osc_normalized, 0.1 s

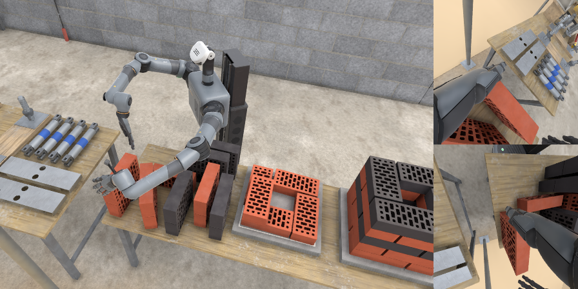R 601 116 306, 77 29 -56, -62 15 -77, 28, tips 58 103 74, 33 142 97, 6 153 101, -22 144 97. L 641 355 317, -19 -87 -45, -78 -14 61, 28, tips 58 -103 74, 33 -143 97, 6 -153 102, -22 -144 97. Base. Camera 527 1338 1455, -27 -64 -72, -94 34 5

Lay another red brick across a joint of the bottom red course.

[0.002, 0.002, -0.060, 0.000, 0.000, 0.000, 0.41, 0.000, 0.000, 0.000, 0.000, 0.000, 0.000, 0.000, 0.000, 0.000, 0.000, 0.000, 0.000, -0.004, -0.004, -0.057, -0.001, 0.009, -0.004, 0.41, 0.000, 0.000, 0.000, 0.000, 0.000, 0.000, 0.000, 0.000, 0.000, 0.000, 0.000, 0.000, 0.000, 0.000, 0.000]
